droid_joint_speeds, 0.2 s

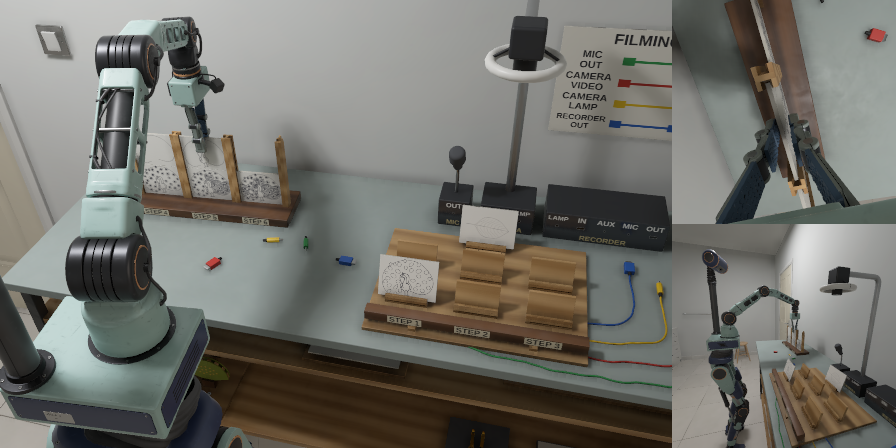R joints -8 47 2 62 -2 70 102, 653 92 195, 1 -1 -100, -100 4 -1, 16. Torso joints 422. Base. Camera -687 -535 1021, 77 18 -61, 18 -98 -5

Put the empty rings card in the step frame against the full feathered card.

[0.00, 0.00, 0.00, -0.01, 0.00, 0.00, 0.00, 0.88, 0.000, 0.000, 0.000, 0.00]
